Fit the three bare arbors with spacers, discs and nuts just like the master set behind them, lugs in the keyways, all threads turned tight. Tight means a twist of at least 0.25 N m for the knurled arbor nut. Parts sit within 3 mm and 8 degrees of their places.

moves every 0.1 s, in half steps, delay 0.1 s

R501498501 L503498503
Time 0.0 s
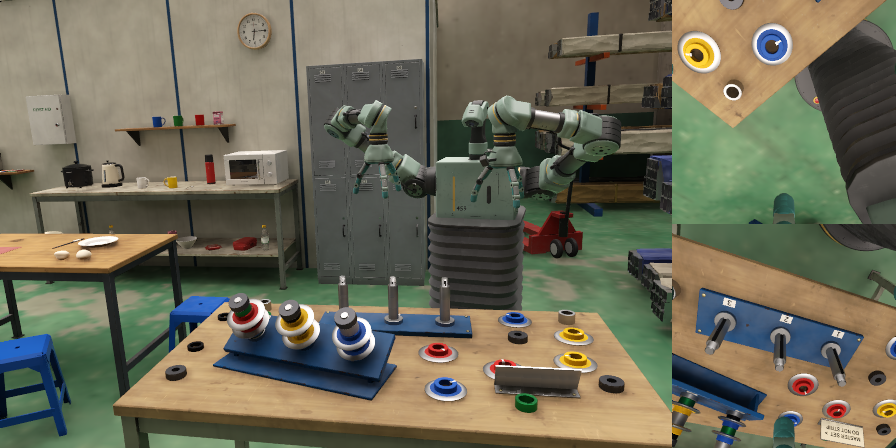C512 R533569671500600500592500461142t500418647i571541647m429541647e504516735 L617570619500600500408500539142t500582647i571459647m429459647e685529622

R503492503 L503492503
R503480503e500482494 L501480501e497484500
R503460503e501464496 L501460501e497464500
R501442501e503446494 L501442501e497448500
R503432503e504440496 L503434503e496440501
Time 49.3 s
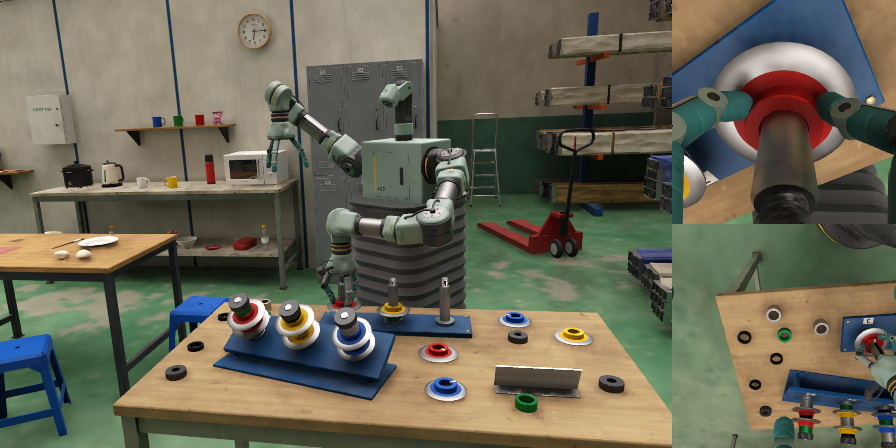C512 R453549706500600500570500429142t500418647i571541647m429541647e450496776 L501644627500600500403500522047t500531646i528484646m473485646e565583599

Lt500503500i503498500m497498500
Lt500508500i506496500m493496500
Li507495500m493496500
Li508494501m493496501
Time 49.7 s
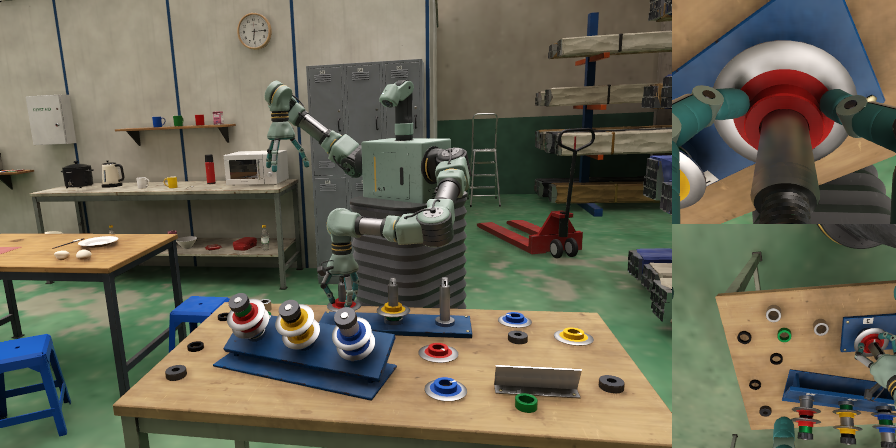C512 R453549706500600500570500429142t500418647i571541647m429541647e450496776 L501644627500600500403500522054t500536646i531483646m470483646e566583599

Lm494497501
L501488501i505496501
L501466501
L501434501i501500500m499500500
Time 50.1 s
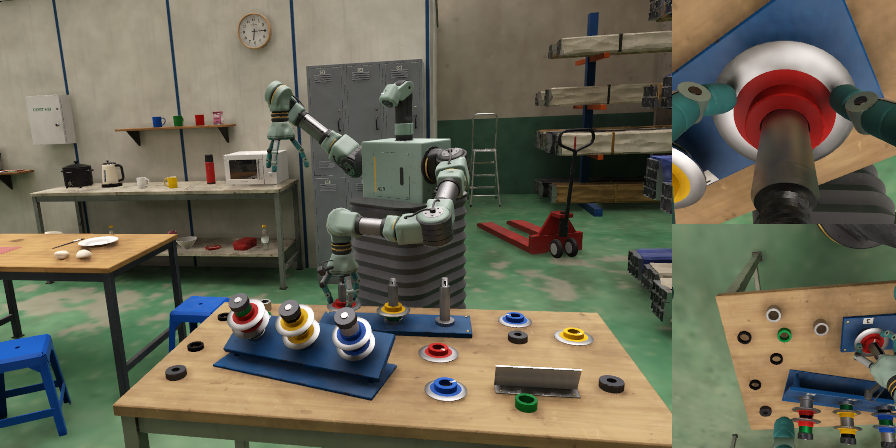C512 R453549706500600500570500429142t500418647i571541647m429541647e450496776 L501644627500600500403500522069t500541646i538478647m463479647e565583599

L503400500i497502500m502501500
L501384501
L500380503i497502500
L489398509
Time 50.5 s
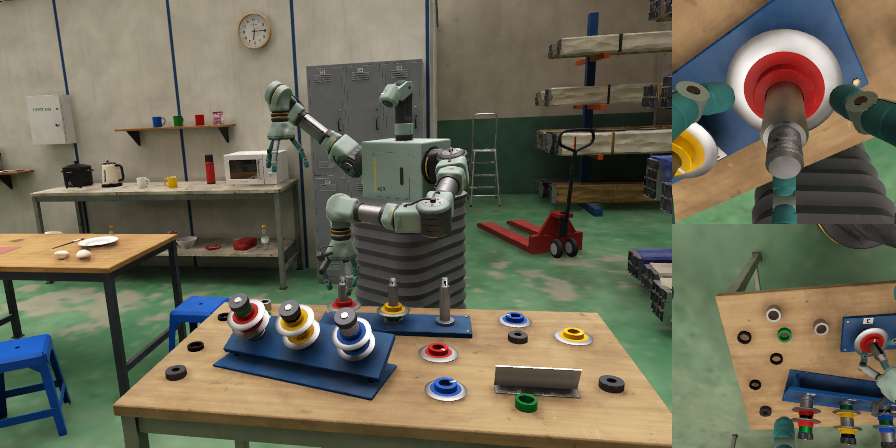C512 R453549706500600500570500429142t500418647i571541647m429541647e450496776 L501631627500600500403500522068t500541646i537478647m463479647e564575597

L473426516
L448460528e438480524
L423492540e417500540
L406522548e406522554
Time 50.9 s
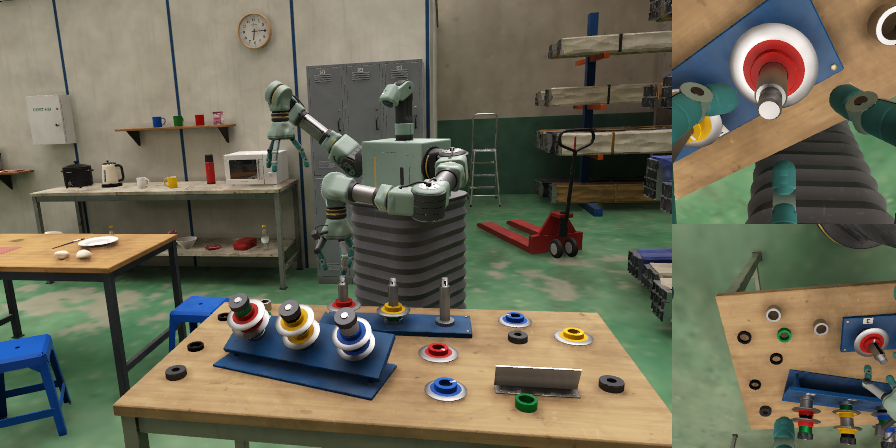C512 R453548706500600500570500429142t500418647i571541647m429541647e450496776 L497617629500600500403500522067t500541646i536479647m464479647e559566597

L402554550
L408582547
L416606544
L427616538
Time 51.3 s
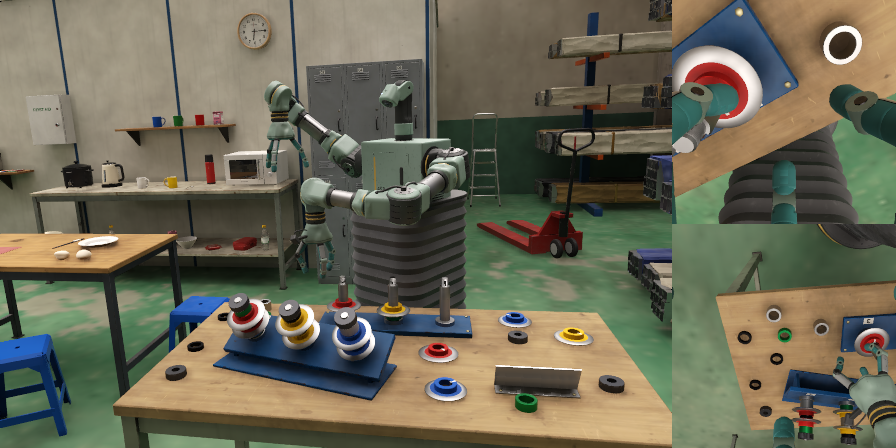C512 R453549706500600500570500429142t500418647i571541647m429541647e450495776 L481624637501600500403501522067t500541646i536479647m464479647e544570607

L438616535e446558568
L452604526
L468584516
L483558509
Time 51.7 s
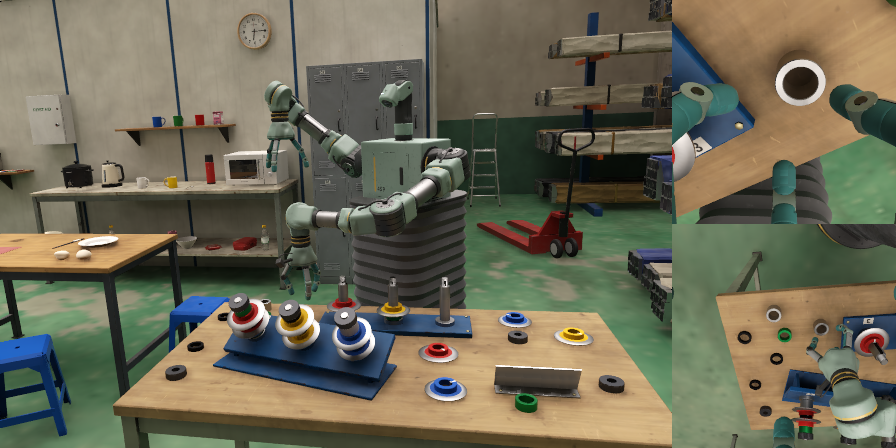C512 R453549706500600500570500429142t500418647i571541647m429541647e450495776 L469643643501600500403501522067t500541646i536479647m464479647e535580618

L493530504
hold
L503500500499500501500
hold
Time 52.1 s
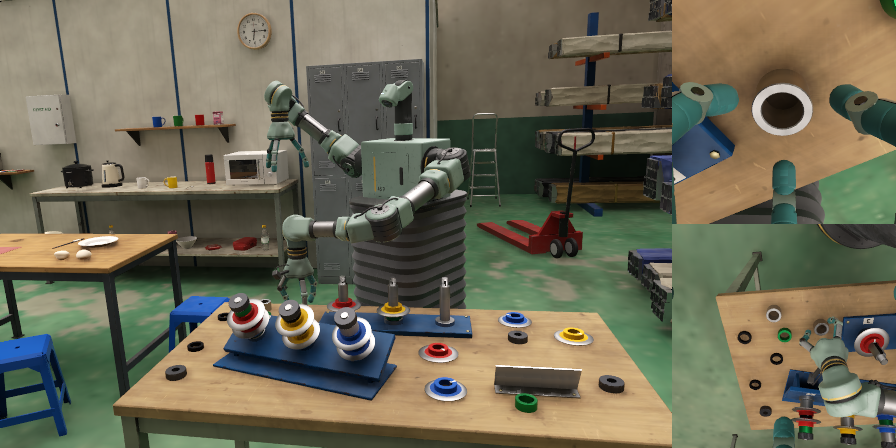C512 R453549706500600500570500429142t500418647i571541647m429541647e450495776 L466651644500600500403500522067t500541646i536479647m464479647e533584622

hold
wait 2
L504498499
L506498497
hold
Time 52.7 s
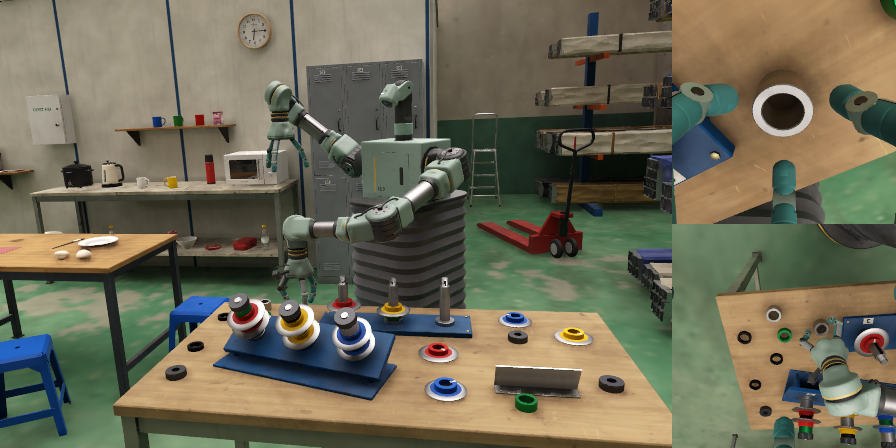C512 R453549706500600500570500429142t500418647i571541647m429541647e450495776 L466651644500600500403500523067t500541646i536479647m464479647e533584621

hold
hold
L503508500
L501518501
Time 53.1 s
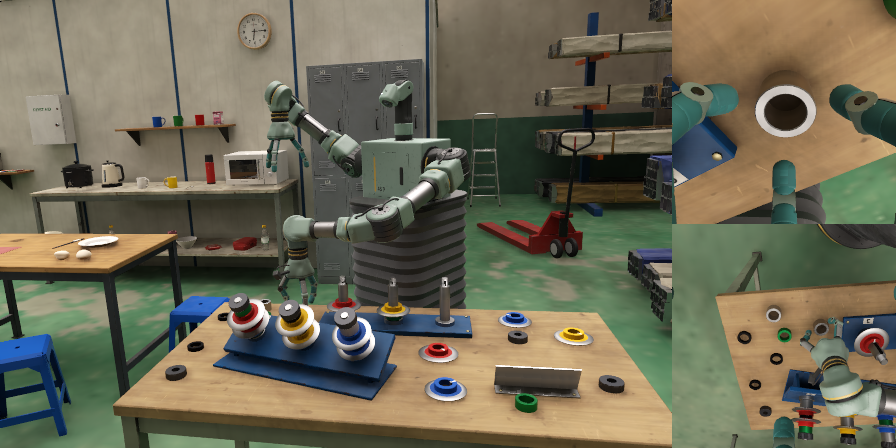C512 R453549706500600500570500429142t500418647i571541647m429541647e450495776 L467651644500600500403500522067t500541646i536479647m464479647e533584621

L503528503
L503528503t500497501i496502500m504502500
L504522501t500489501i489506500m511506500
L503514500t500489501i489506500
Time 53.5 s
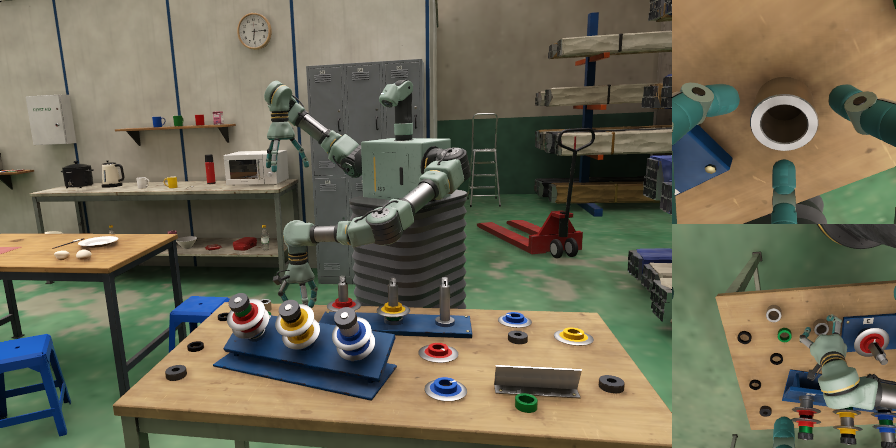C512 R453549706500600500570500429142t500418647i571541647m429541647e450495776 L467656644500600500403500523064t500540647i534480647m466480647e533586622

Lt500487500i489506500m511506500
Lt500492498i491506497m509506497
Lt500483493i480512490m520512490
Lt500482492i477514488m522513489
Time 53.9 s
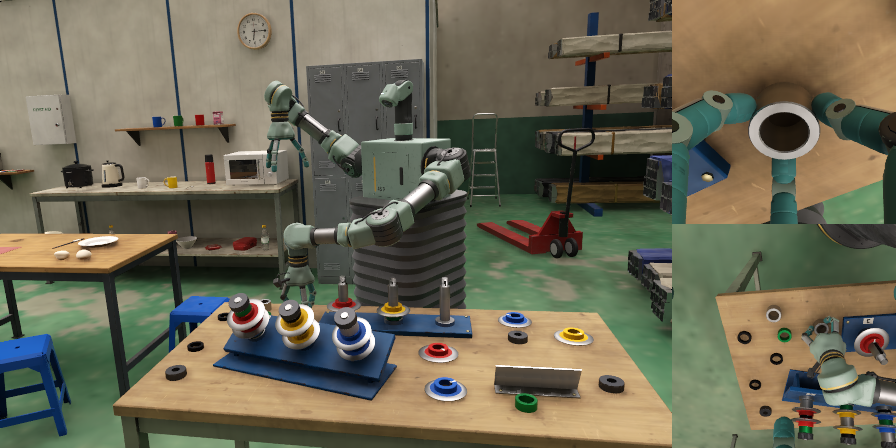C512 R453549706500600500570500429142t500418647i571541647m429541647e450495776 L466657644500600500403500522040t500529647i524485647m476486647e533587623

Lt500484494i481511491m518510492
L503496500t500481492i477514488m523513488
L504484499
L506464500
L515432495i477515488
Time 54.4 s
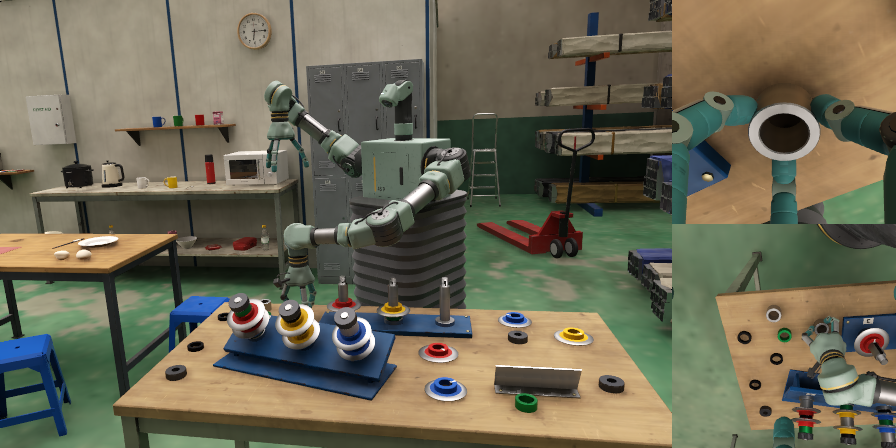C512 R453549706500600500570500429142t500418647i571541647m429541647e450495776 L467657644500600500403500523038t500528646i523486646m477487646e533588623

L531400491
L551374485
L567358479e544422431
L582352476e552420431
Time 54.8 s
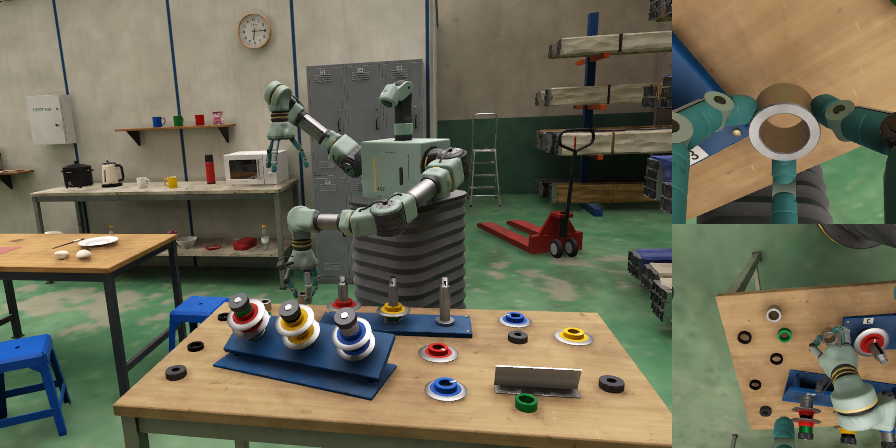C512 R453549706500600500570500429142t500418647i571541647m429541647e450495776 L471641642500600499403500522038t500528646i523486646m477487646e536579616

L591356471
L603372468
L617400462
L634432456
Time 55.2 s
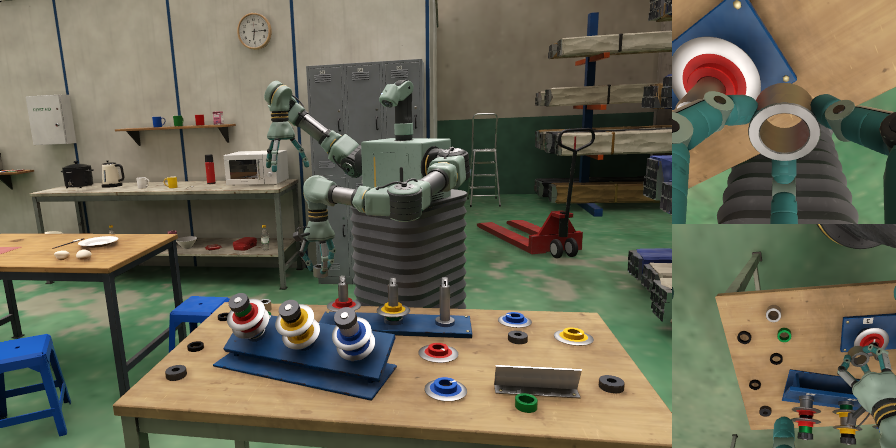C512 R453548706500600500570500429142t500418647i571541647m429541647e450495776 L486619637499600499403499523038t500528646i523486646m477487646e546566605

L649460452
L659476447
L664484447
L657488449e658498466
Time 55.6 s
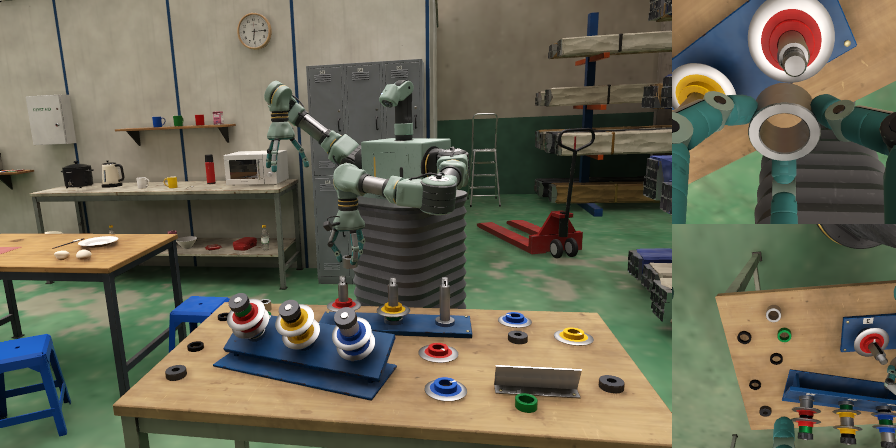C512 R453549706500600500570500429142t500418647i571541647m429541647e450496776 L510612629499600499403499523038t500528646i523486646m477487646e566561594

L646492455
L621506464
L589524474
L555540483
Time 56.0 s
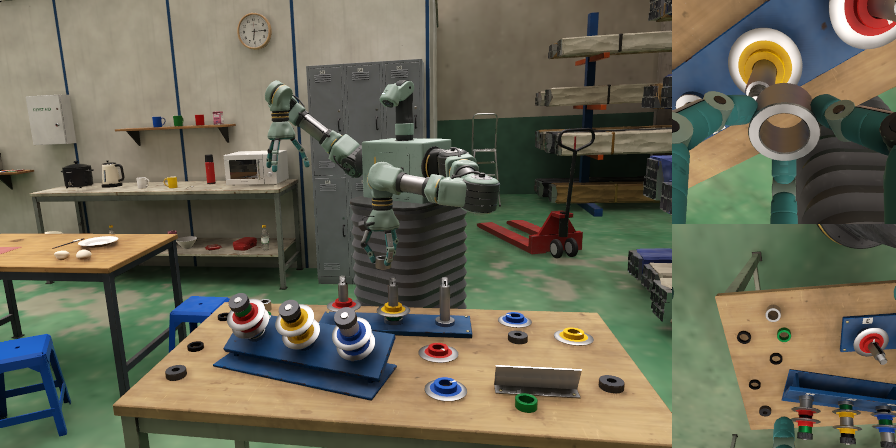C512 R453548706500600500570500429142t500418647i571541647m429541647e450496776 L533612621499600500403499523038t500528646i523486646m477487646e592561589

L528546491
L511544497
L503542500
L501532501
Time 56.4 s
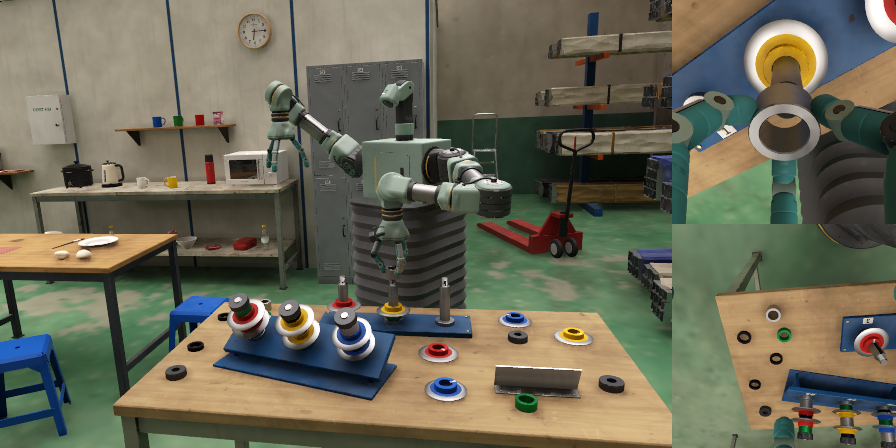C512 R453548706500600500570500429142t500418647i571541647m429541647e450496776 L538620620500600500403500523038t500528646i523486646m477487646e601564590

L503520503
hold
hold
hold
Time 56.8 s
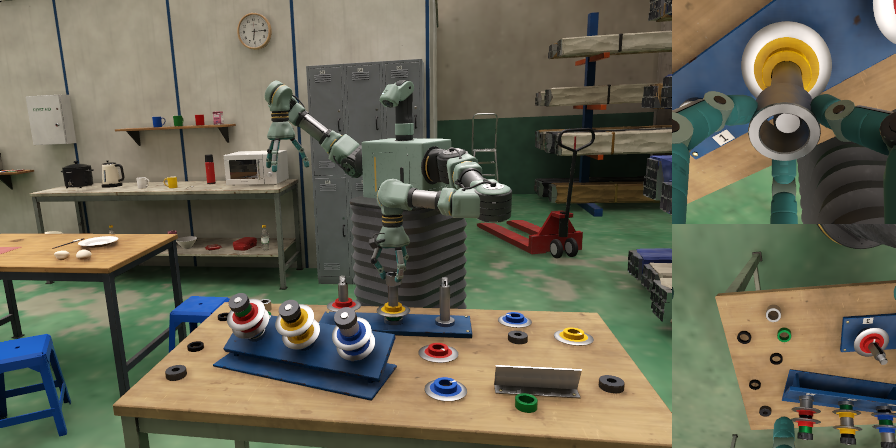C512 R453548706500600500570500429142t500418647i571541647m429541647e450496776 L538624620500600500403500523038t500528646i523486646m477487646e601567590

hold
Li478515488m523512489
hold
L500496503
L499496504
hold
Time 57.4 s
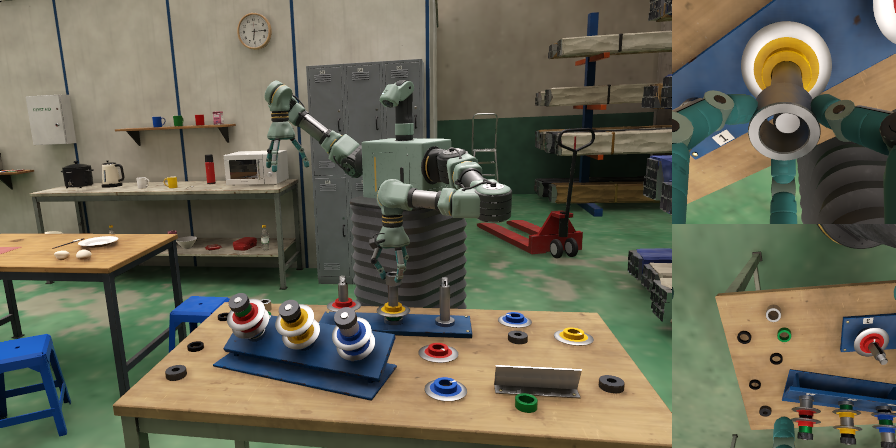C512 R453548706500600500570500429142t500418647i571541647m429541647e450496776 L538624620500600500403500522038t500528646i524486646m477486646e601567590

hold
hold
hold
L501504501
L501512501
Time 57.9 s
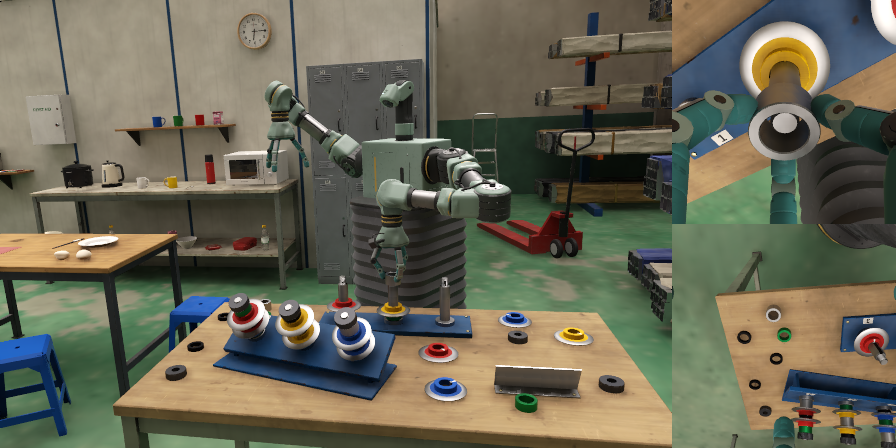C512 R453548706500600500570500429142t500418647i571541647m429541647e450496776 L538624620500600500403500522038t500528646i524486646m477486646e601567590

L501522501
L501528501
L501546501
L501562501
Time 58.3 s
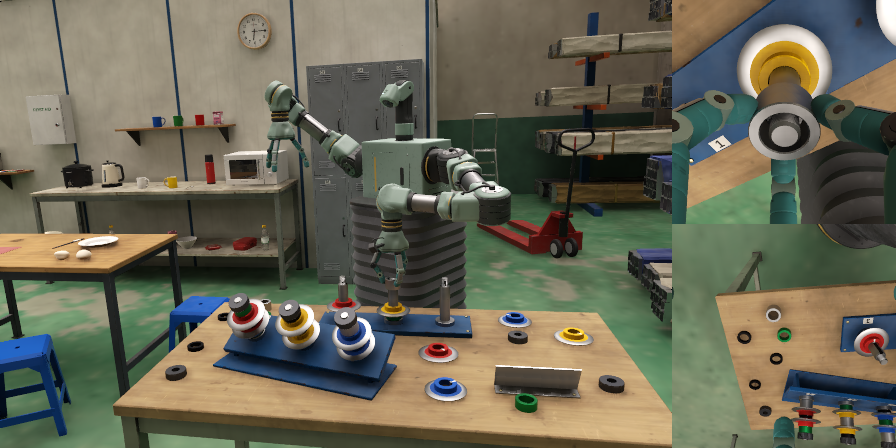C512 R453548706500600500570500429142t500418647i571541647m429541647e450496776 L537628620500600500403500522038t500528646i524486646m477486646e601569590

L501566501
L503558503t500486494i483511491m516510492
L503538503t500495498i494504498m506504498
L503520503t500501500i501500500m499500500
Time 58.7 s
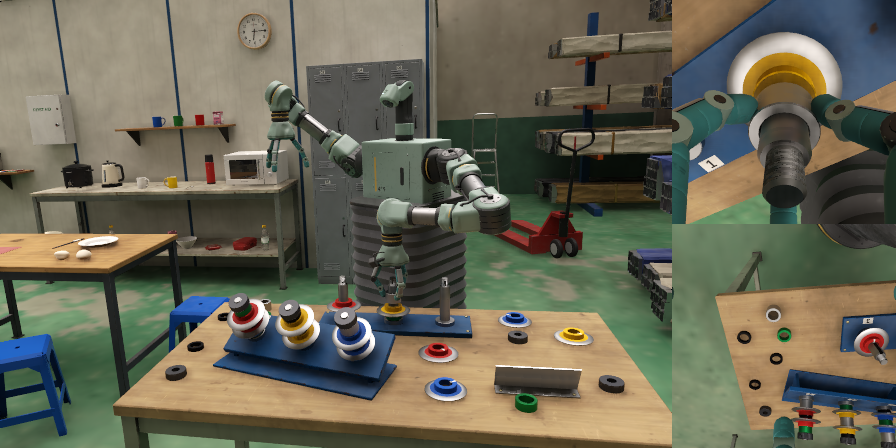C512 R453548706500600500570500429142t500418647i571541647m429541647e450496776 L537638620500600500403500523039t500528646i524486646m477487646e601574591

Lt500502500i502499500m498499500
Lt500503500i502498500m497498500
Lt500504500i503498500m497498500
Lt500511500i510494500m490494500
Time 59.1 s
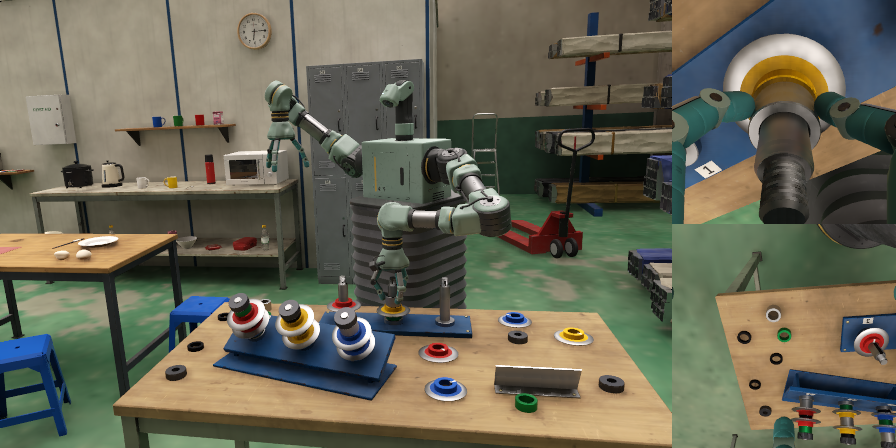C512 R453548706500600500570500429142t500418647i571541647m429541647e450496776 L538640620500600500403500523045t500531646i527485646m475485646e602576592

Lt500509500i509495500
Li506496500m492496500
hold
L501482501
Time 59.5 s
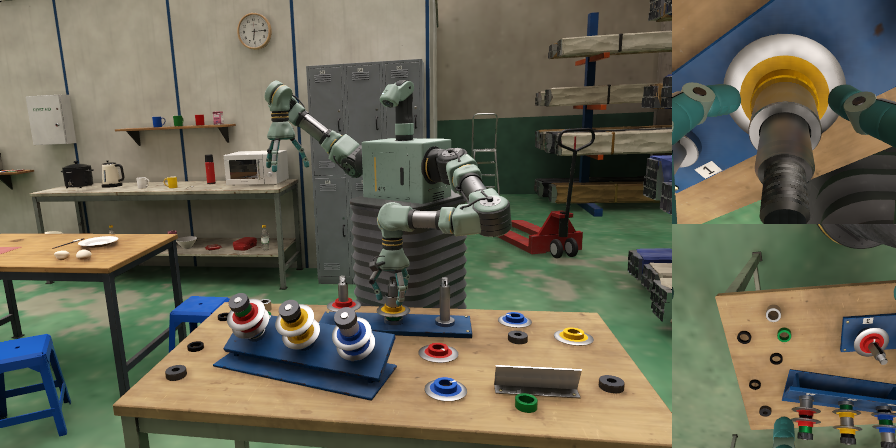C512 R453548706500600500570500429142t500418647i571541647m429541647e450496776 L538640620500600500403500523064t500541646i535480646m466480646e602576592

L501458501
L500424500
L501392501
L508382500
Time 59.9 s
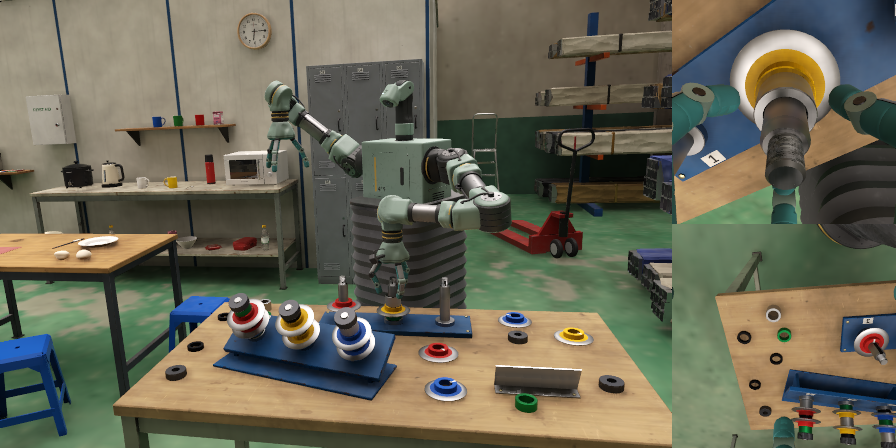C512 R453548706500600500570500429142t500418647i571541647m429541647e450496776 L538633620500600500403500522065t500541646i535480646m465480646e602573591

L521392495
L546422489
L579454476
L611482465
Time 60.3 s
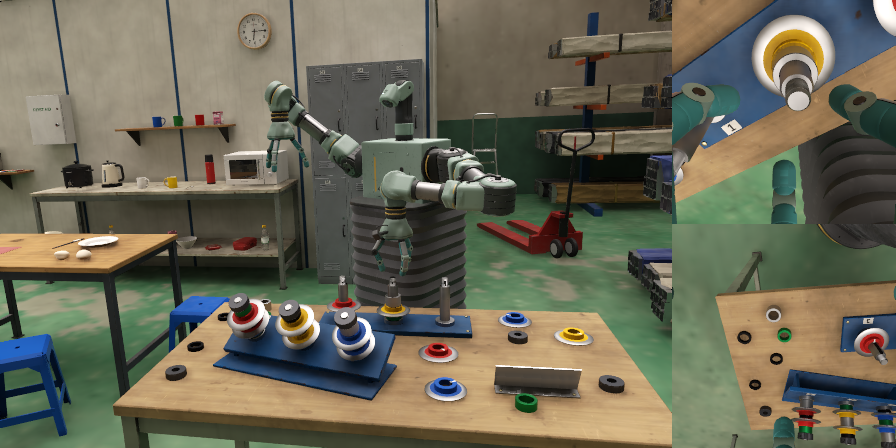C512 R453549706500600500570500429142t500418647i571541647m429541647e450496776 L542617619500600499403500523065t500541646i535480646m465480646e604563590

L638498455
L656504450
L665506450
L667510453
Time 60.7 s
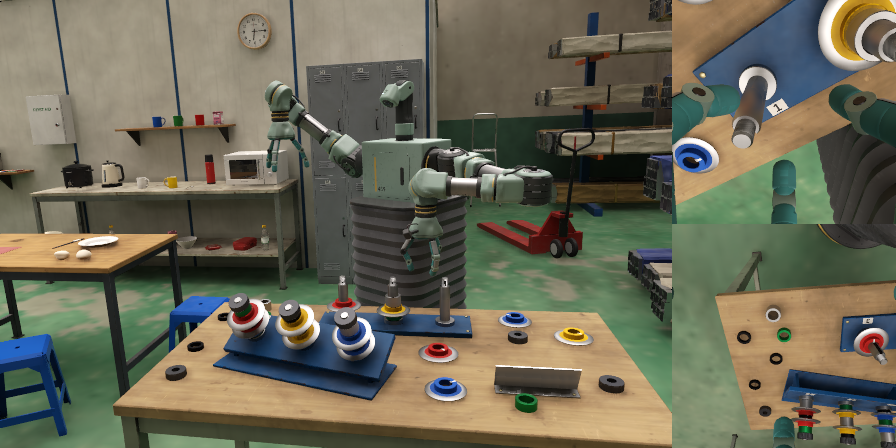C512 R453548706500600500570500429142t500418647i571541647m429541647e450496776 L564616611500600500403500522065t500541646i535480646m465480646e629559595

L667514456
L665526459
L662540462
L659554464
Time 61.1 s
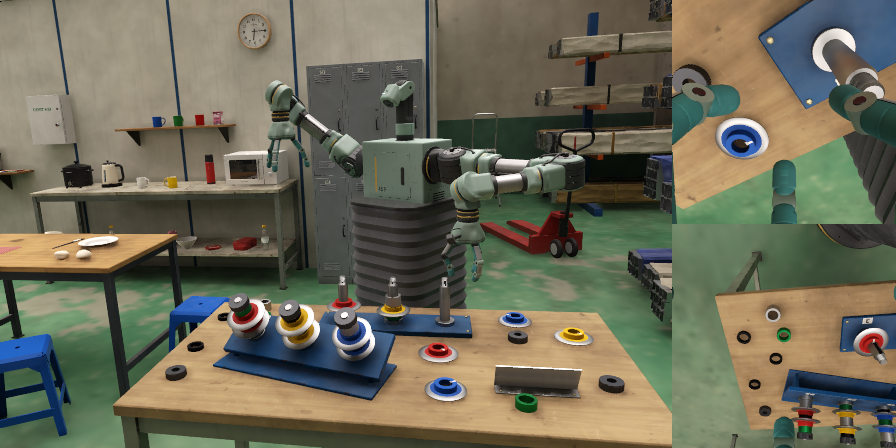C512 R454548706500600500570500429142t500418647i571541647m429541647e450496776 L591620603499600500403499523065t500541646i535480646m465480646e658553613

L656562464e574466596
L656566464e558472584
L655568463e542480568
L656568464e531486555
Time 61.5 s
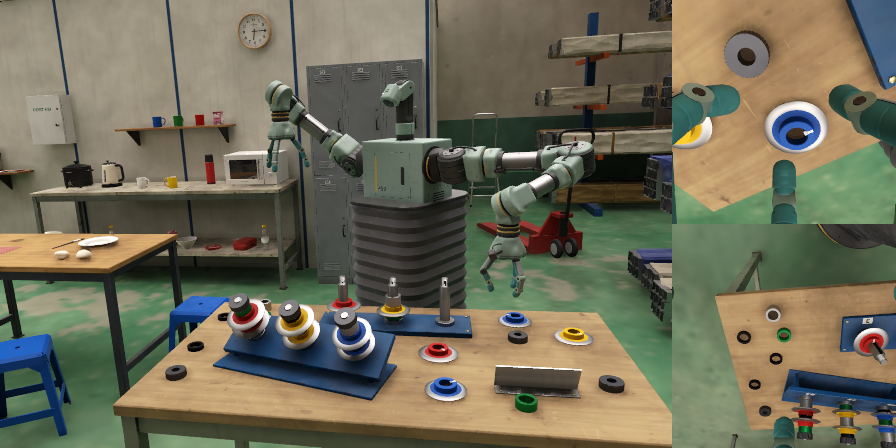C512 R453548706500600500570500429142t500418647i571541647m429541647e450495776 L617630597500600500403500523065t500541646i535480646m465480646e672546630

L656570464e521494539
L651566465e516506529
L642564468
L620562474
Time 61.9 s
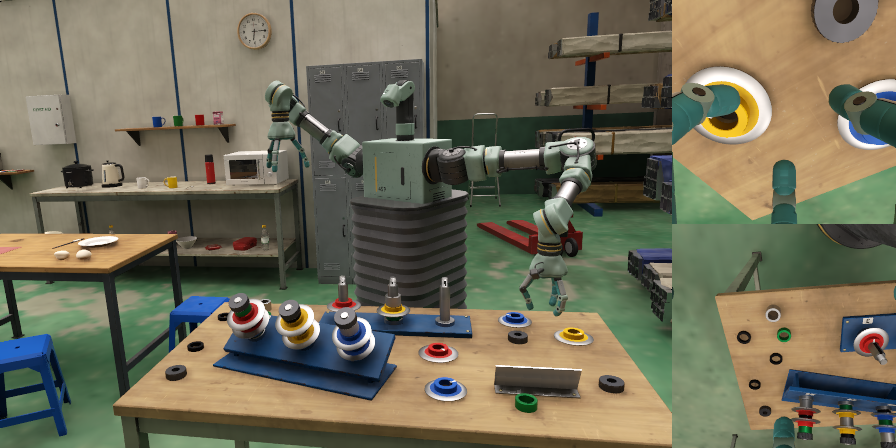C512 R454548705500600500570500429142t500418647i571541647m429541647e450496776 L642642590500600500403500522065t500541646i535480646m465480646e676544638

L587558481
L552546489
L525526494
hold
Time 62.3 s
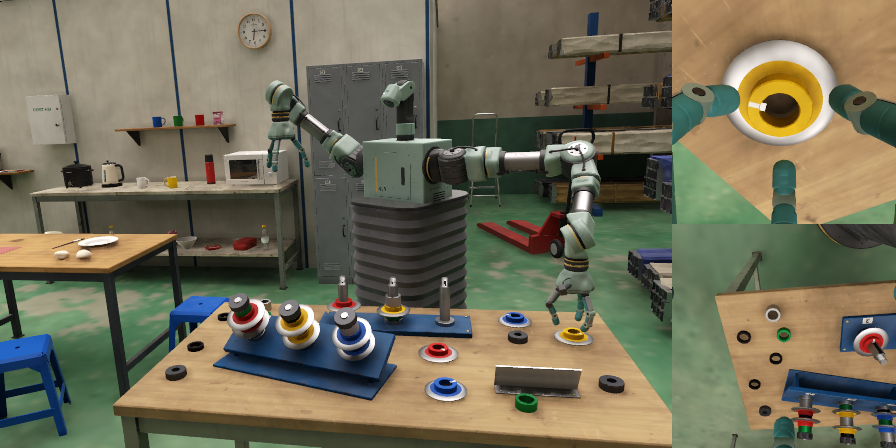C512 R454548705500600500570500429142t500418647i571541647m429541647e450496776 L656652587500600500403500523065t500541646i535480646m465480646e677547637

L503500503
hold
hold
hold
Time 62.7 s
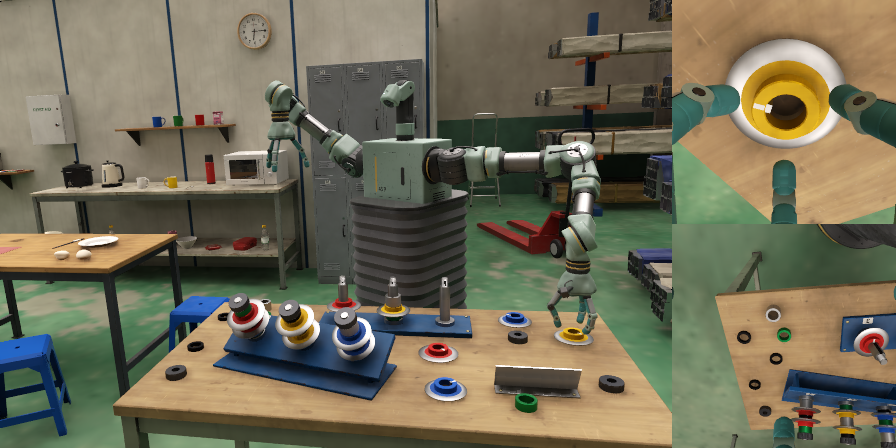C512 R453548705500600500570500429142t500418647i571541647m429541647e450496776 L657653587500600500403500522065t500541646i535480646m465480646e676548637

L497508503
L497518503
L497526503
L500528503t500496500i497502500m503502500
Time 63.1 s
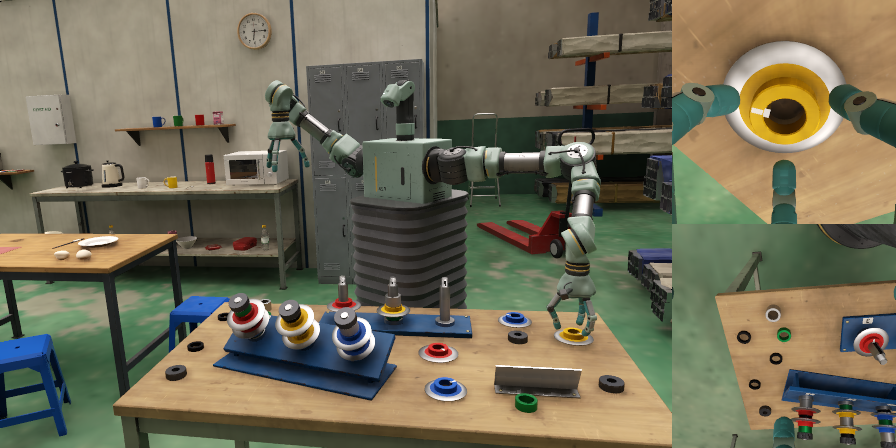C512 R454548705500600500570500429142t500418647i571541647m429541647e450496776 L657655587500600500403500523065t500541646i535480646m465480646e676548636

L500522503t500488500i490506500m510506500
L499514504i490506500
L500506503t500496500i497502500m503502500
Lt500494498i491505497m509505497
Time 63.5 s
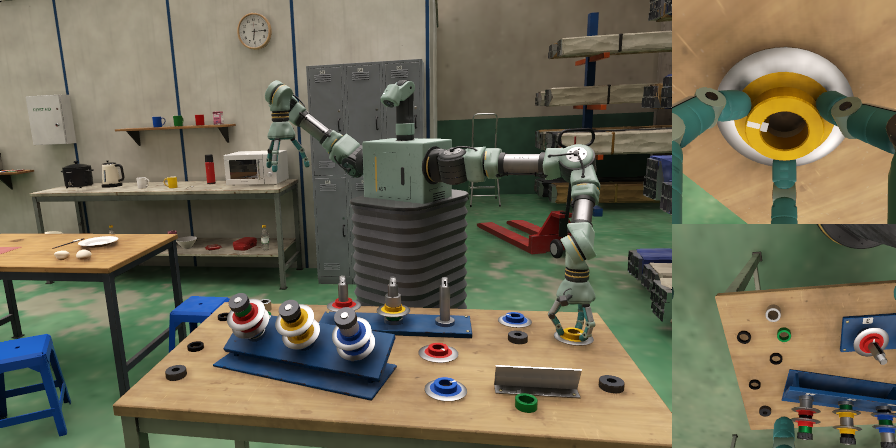C512 R453548705500600500570500429142t500418647i571541647m429541647e450496776 L657658587500600500403500522048t500532647i528484647m472484646e675550634

Lt500483494i479512491m521512491
Lt500473488i468518482m532519482
L500500503t500474488i468518481m532519482
hold
L499488504500498500500
L496468504500494500500
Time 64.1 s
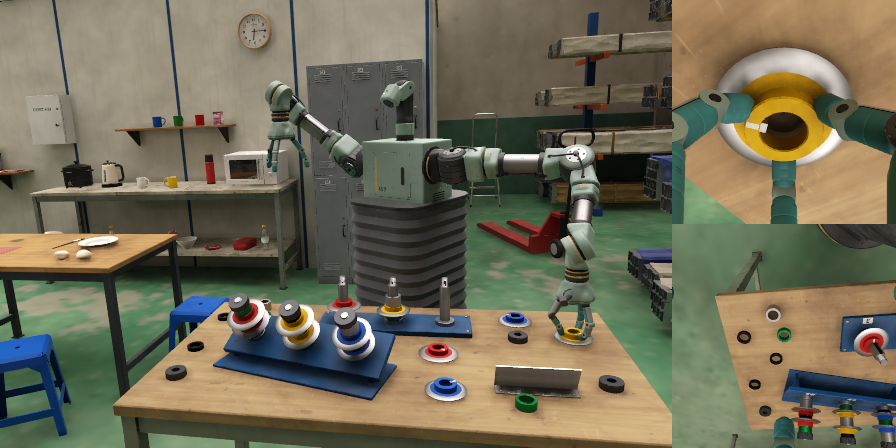C512 R453548705500600500570500429142t500418647i571541647m429541647e450496776 L657659587500600500403500523043t500529646i526485645m474485645e674550634

L480444506500480500500e515484528
L456424514500460500500e518484534
L423412523500440500500e513484527
L392410532500428500500
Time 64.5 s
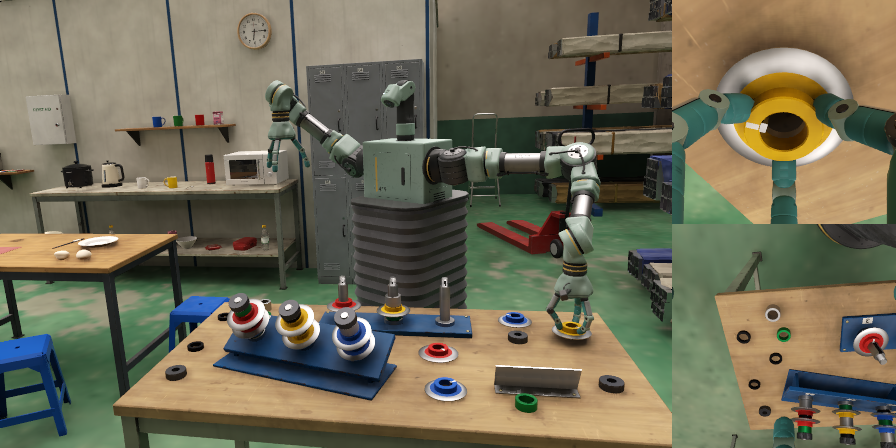C512 R454548705500600500570500429142t500418647i571541647m429541647e450496776 L654653587500600500401500513043t500529646i526485646m474485645e676548637

L371414536500422500500
L362418539500420500500
L358418538500420500500e484510468
L358418538500418500500e478518457
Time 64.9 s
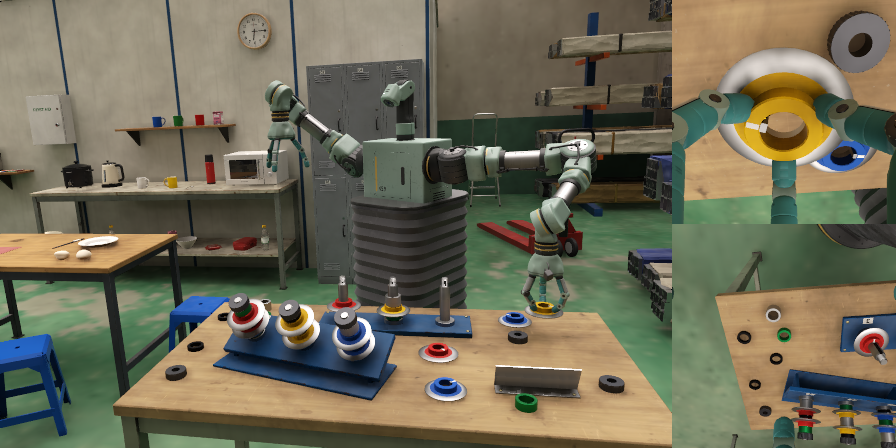C512 R453548706500600500570500429142t500418647i571541647m429541647e450496776 L635639593500600500404500471043t500529646i526485645m474485645e677546638

L358418538500418500500e463526440
L359418539500418500500
L356420540500420500500
L355420541499420501500
